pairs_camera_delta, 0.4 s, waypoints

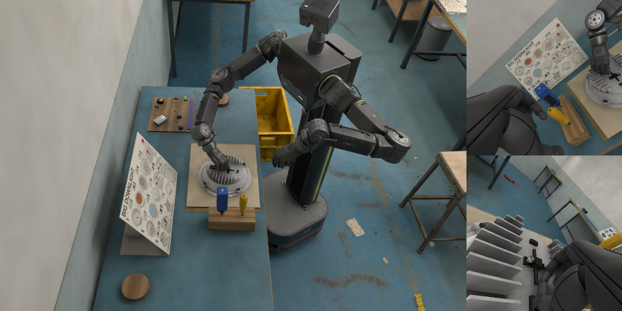R -51 65 1782, 2 77 64, 78 38 -49, 0, tips 14 33 90, 17 42 91, 5 37 59, -8 34 53, -18 33 47. L 181 34 1462, -5 67 74, 99 -5 11, 25, tips 13 -13 105, 13 -65 105, 5 -36 63, -8 -34 55, -18 -33 50. Base. Camera 1410, 5 -68 -74

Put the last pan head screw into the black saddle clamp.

R: position x=-8 y=+5 z=-5 rotation rx=-3.7 ry=-1.8 rz=+2.6 grip=+1 thumb thumb_x=+0 thumb_y=+1 thumb_z=-1 index index_x=+0 index_y=-2 index_z=-1 middle middle_x=+0 middle_y=+0 middle_z=+1 ring ring_x=+0 ring_y=+0 ring_z=+0 little little_x=+0 little_y=+0 little_z=+0 | L: position x=+0 y=+0 z=+0 grip=+1 thumb thumb_x=+0 thumb_y=+0 thumb_z=+0 middle middle_x=-1 middle_y=+0 middle_z=+0 ring ring_x=+0 ring_y=+1 ring_z=+0 little little_x=+0 little_y=+0 little_z=+0 | base forward=+0 left=+0 turn_left=+0.0
